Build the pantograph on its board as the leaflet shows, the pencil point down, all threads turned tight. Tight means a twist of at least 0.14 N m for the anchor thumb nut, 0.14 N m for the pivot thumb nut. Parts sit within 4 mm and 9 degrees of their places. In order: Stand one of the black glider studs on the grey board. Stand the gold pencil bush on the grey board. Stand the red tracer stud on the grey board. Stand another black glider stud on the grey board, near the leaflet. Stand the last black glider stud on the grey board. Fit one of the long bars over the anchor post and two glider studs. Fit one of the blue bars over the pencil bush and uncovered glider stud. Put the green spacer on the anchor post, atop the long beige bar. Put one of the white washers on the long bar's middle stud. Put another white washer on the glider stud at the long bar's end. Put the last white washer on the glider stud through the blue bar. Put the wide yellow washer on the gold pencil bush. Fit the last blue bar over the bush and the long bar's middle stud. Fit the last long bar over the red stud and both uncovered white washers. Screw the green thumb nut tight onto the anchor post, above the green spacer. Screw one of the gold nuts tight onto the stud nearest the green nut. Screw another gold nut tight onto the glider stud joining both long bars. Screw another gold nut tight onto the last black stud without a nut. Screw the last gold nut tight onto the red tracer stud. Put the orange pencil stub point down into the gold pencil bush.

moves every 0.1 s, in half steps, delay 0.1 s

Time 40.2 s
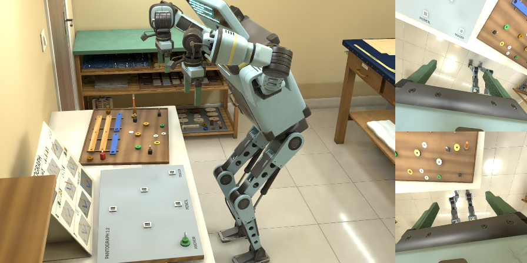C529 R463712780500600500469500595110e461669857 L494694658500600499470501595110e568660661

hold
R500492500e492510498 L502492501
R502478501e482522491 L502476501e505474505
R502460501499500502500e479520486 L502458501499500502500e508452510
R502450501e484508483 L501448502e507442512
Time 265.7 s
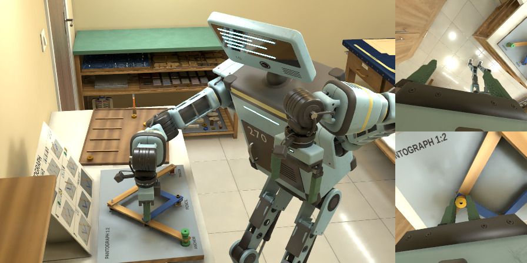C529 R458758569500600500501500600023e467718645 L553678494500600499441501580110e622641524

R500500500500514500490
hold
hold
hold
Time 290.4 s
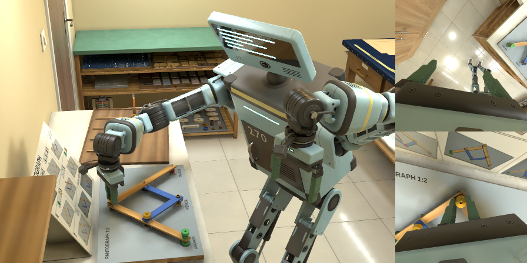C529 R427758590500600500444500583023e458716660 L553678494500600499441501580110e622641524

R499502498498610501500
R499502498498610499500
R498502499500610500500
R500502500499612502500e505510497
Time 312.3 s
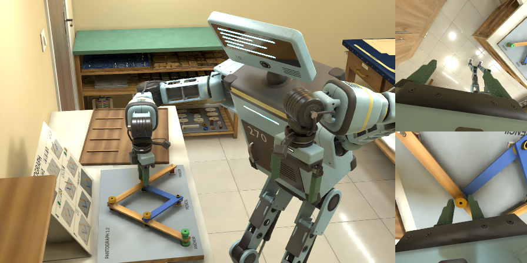C529 R451758618500600499552499415033e452708696 L553678494500600499441501580110e622641524

R500500500500396500500e498490499
R500500500500434500500
R500500500500476500500
R500500500
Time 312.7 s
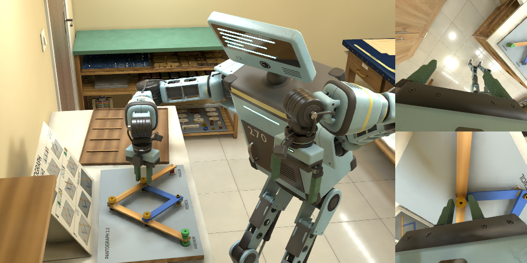C529 R451758619500600499592500460033e452707697 L553678494500600499441501580110e622641524

hold
R500500500500500500482
hold
hold
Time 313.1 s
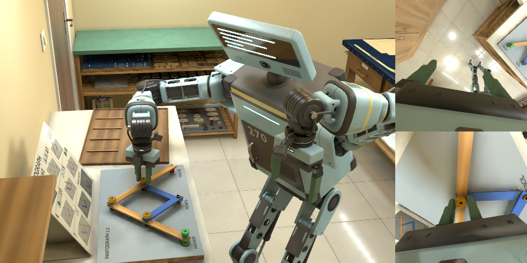C529 R451758619500600499592500461028e452707697 L553678494500600499441501580110e622641524

hold
R500500500500508500500
R500500500500546500500
R500500500500588500490
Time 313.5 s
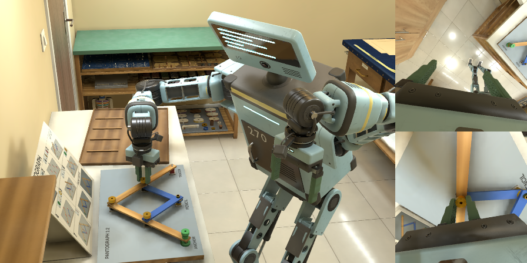C529 R451758619500600499589500455023e452707697 L553678494500600499441501580110e622641524

R501500498500606500500
R501500498500610500500e500502500
R500500500500612500500
R500500500500612500500
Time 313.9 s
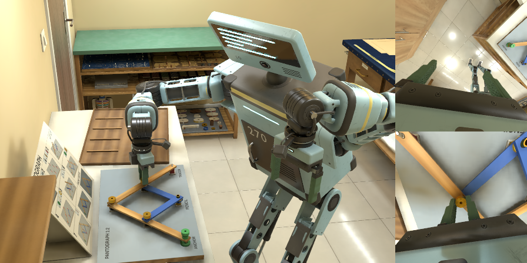C529 R451758619500600500531500405023e452708696 L553678494500600499441501580110e622641524

R500500500500610500500
R501500498500610500500
R501500498498612499500e502504501
R500500500498612499500
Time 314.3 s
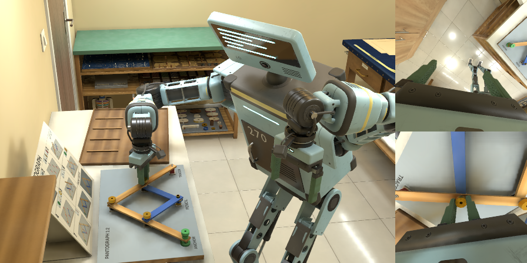C529 R451758619500600500460500408023e452710696 L553678494500600499441501580110e622641524

R500500500500610500500
R501500498500610500500
R501500498500612500500e501506498
R501500498500610500500
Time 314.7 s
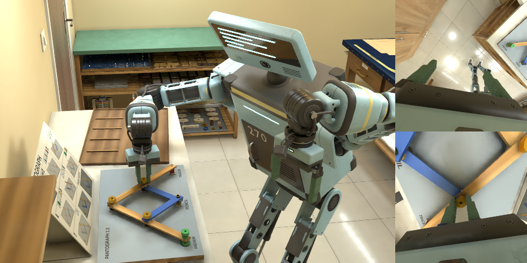C529 R451758619500600500402500478023e453712696 L553678494500600499441501580110e622641524

R501500498500610500500
R501500498498610499500
R500500500498612499500
R500500500499612502500e502506501
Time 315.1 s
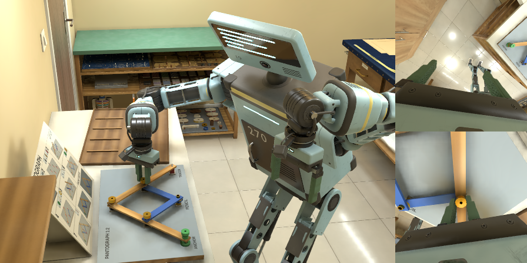C529 R451758619500600500418501557023e453714695 L553678494500600499441501580110e622641524

R501500498500610500500
R501500498500610500500
R500502500500612500500
R500502500500612500500e502508501
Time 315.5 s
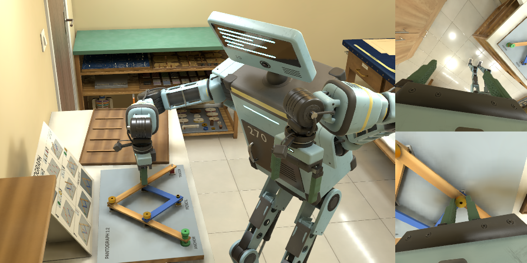C529 R451758619500600500487500599023e454716695 L553678494500600499441501580110e622641524

R500500500500610500500
R500500500499610502500
R500502500499610502500
R500502500500604500500e502510499
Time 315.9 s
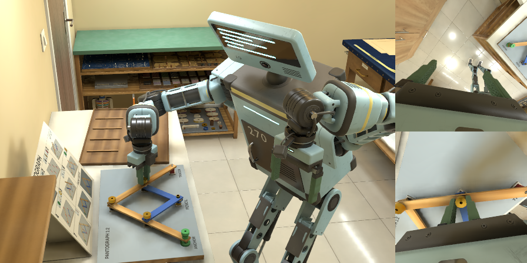C529 R451758619500600500556500583023e454719695 L553678494500600499441501580110e622641524

R500500500500564500500
R500500500500522500500
hold
hold
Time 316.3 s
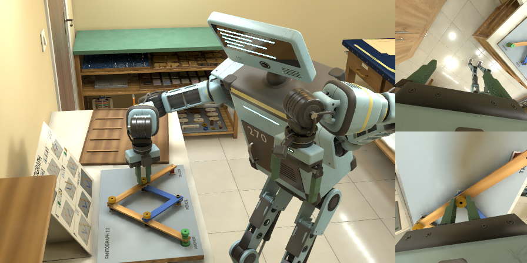C529 R451758619500600500589500546023e455720695 L553678494500600499441501580110e622641524

R500500500500500500510
hold
hold
hold
R500500500500474500500
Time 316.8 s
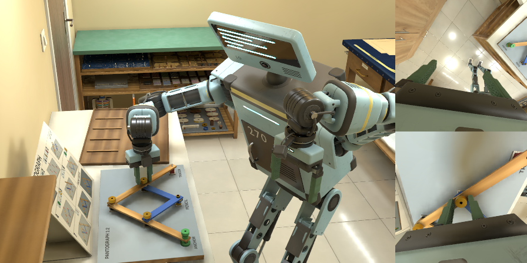C529 R451758619500600499589500546033e455720695 L553678494500600499441501580110e622641524

R500500500500430500500
R500500500500400500500
R500500500500390500500
R500500500500386500500e495484503
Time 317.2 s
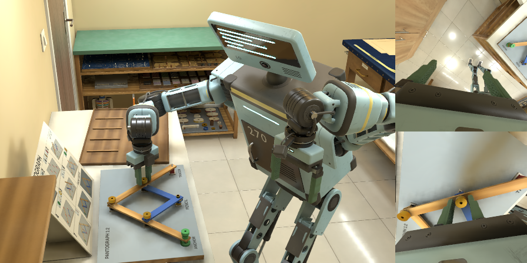C529 R451758619500600500560500580033e454719695 L553678494500600499441501580110e622641524

R500500500500386500500
R500500500500388500500
R500500500501388498500
R500500500501386498500e498486501
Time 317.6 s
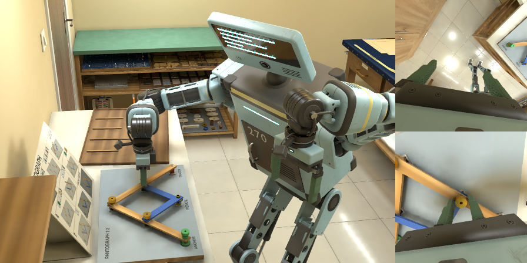C529 R451758619500600500491500600033e453716695 L553678494500600499441501580110e622641524

R500500500500386500500
R500500500500388500500
R500502500500388500500
R498498499500388500500
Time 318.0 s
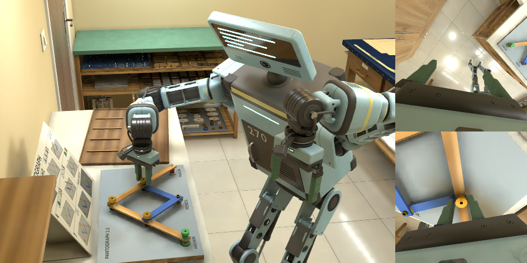C529 R451758619500600500413500550033e453714696 L553678494500600499441501580110e622641524

R500498500500388500500e497486505
R500500500500388500500
R500500500500388500500
R500500500500386500500
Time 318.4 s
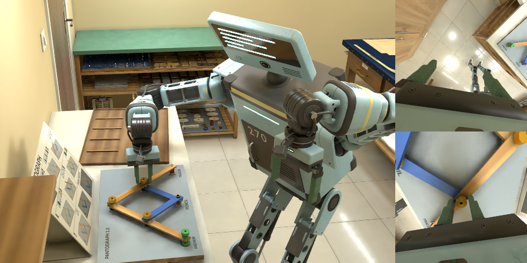C529 R451758618500600499405500469033e452712696 L553678494500600499441501580110e622641524

R500500500500386500500
R500500500500388500500e498486501
R500500500500388500500
R500500500500386500500
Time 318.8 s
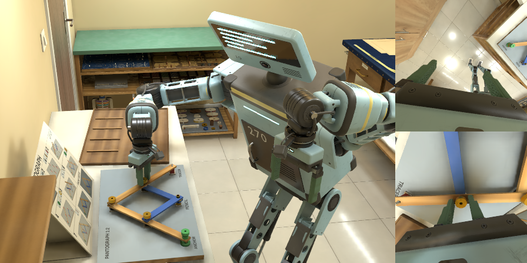C529 R451758618500600499451499413033e452710696 L553678494500600499441501580110e622641524

R500502500500388500500
R500500500500388500500
R500498500500386500500
R500498500500386500500e498488501
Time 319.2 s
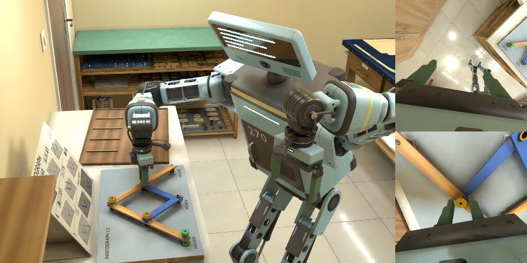C529 R451758618500600499533499406033e452709696 L553678494500600499441501580110e622641524

R500500500500388500500
R500502500500414500500
R500500500500456500500
hold
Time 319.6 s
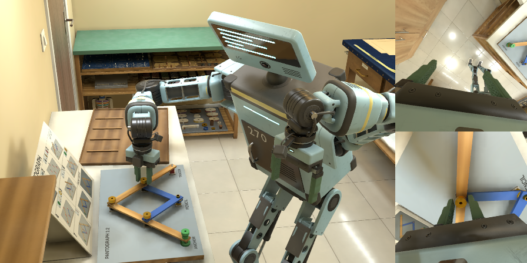C529 R451758618500600499594500465033e452707696 L553678494500600499441501580110e622641524

hold
R500500500500502500482
hold
hold
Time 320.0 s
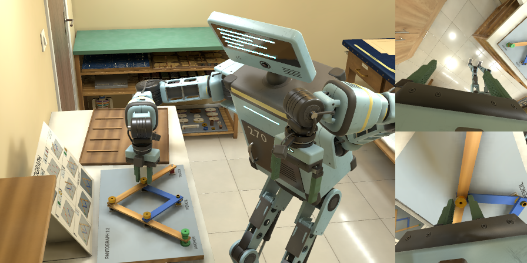C529 R451758619500600499596500470033e452707696 L553678494500600499441501580110e622641524

hold
R500500500500508500500
R500500500500546500500
R500500500500586500500
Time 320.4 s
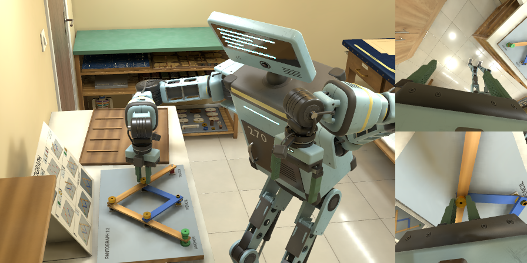C529 R451758619500600499595500468023e452707697 L553678494500600499441501580110e622641524

R501500498500606500500e500502500
R501500498500610500500
R500500500500610500500
R500500500498610499500
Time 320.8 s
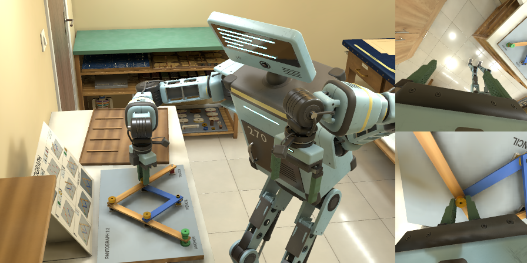C529 R451758619500600500550500413023e452708696 L553678494500600499441501580110e622641524

R500500500498612499500e502504501
R501500498500612500500
R501500498500612500500
R501502498500610500500
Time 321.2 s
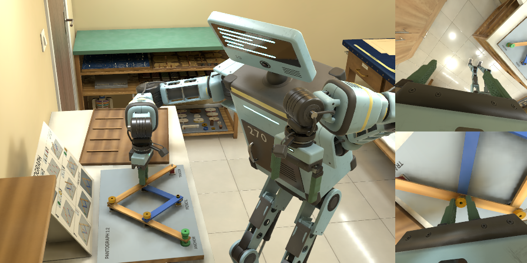C529 R451758619500600499469499405023e452710696 L553678494500600499441501580110e623641524

R500500500500610500500e500506500
R500500500500610500500
R501500498498612499500
R501502498498612499500
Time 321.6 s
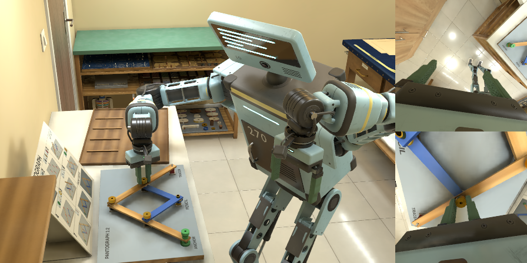C529 R451758619500600500409500458023e452711696 L553678494501600499441501580110e622641524

R501502498500610500500e502506501
R501502498500610500500
R501502498500610500500
R500502500500610500500
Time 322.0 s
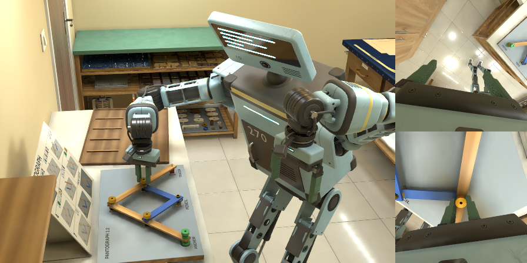C529 R451758619500600500408500539023e453713696 L553678494500600499441501580110e622641524

R500502500498612499500e502508501
R500502500498612499500
R501502498500610500500
R501502498500610500500
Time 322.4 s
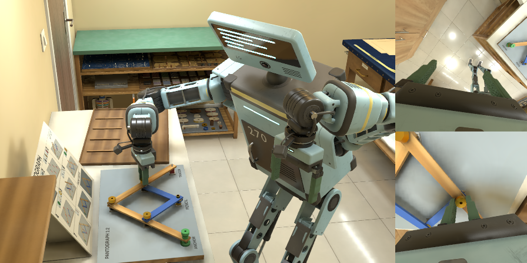C529 R451758619500600499457501590023e453716696 L553678494500600499441501580110e622641524

R501502498500610500500e502510499
R500502500500612500500
R500502500500612500500
R500502500500602500500
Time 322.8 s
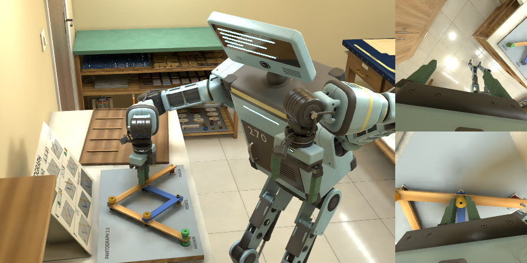C529 R451759619500600500547500588023e454718695 L553678494500600499441501580110e622641524

R500502500500564500500
R500502500500524500500
hold
hold
